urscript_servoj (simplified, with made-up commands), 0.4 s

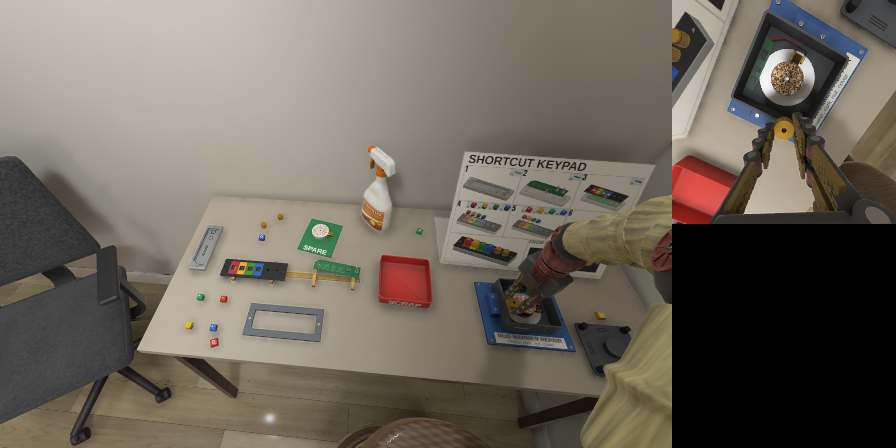R joints 21 7 35 97 0 39 -148, 514 -190 111, 2 -1 -100, -80 -60 -1, 26. Torso joints 249. Base. Camera 53 205 878, 62 14 -77, 22 -98 0
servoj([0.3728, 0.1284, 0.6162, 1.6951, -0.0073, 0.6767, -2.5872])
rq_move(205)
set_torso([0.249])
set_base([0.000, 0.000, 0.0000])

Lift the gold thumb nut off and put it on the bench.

servoj([0.2404, 0.0346, 0.7003, 1.8542, -0.0026, 0.5361, -2.0686])
rq_move(225)
